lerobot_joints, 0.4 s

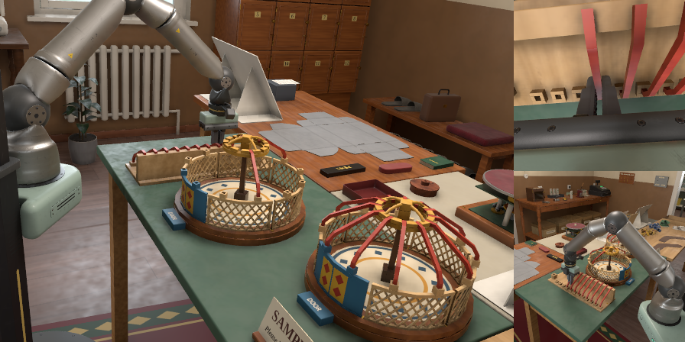R joints 25 43 -21 94 19 46 86, 468 -358 27, 0 0 -100, -64 77 0, 6. Torso joints 484. Base. Camera -963 -712 596, 91 14 -39, 19 -98 10
{"j1.pos": 25.4, "j2.pos": 42.6, "j3.pos": -20.5, "j4.pos": 94.3, "j5.pos": 19.2, "j6.pos": 46.5, "j7.pos": 85.7, "grip.pos": 5, "t1.pos": 483.9, "forward.pos": 0.0, "left.pos": 0.0, "turn_left.pos": 0.0}

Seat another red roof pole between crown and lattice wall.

{"j1.pos": 24.9, "j2.pos": 39.2, "j3.pos": -21.8, "j4.pos": 93.8, "j5.pos": 17.8, "j6.pos": 50.2, "j7.pos": 85.8, "grip.pos": 0, "t1.pos": 484.0, "forward.pos": 0.0, "left.pos": 0.0, "turn_left.pos": 0.0}
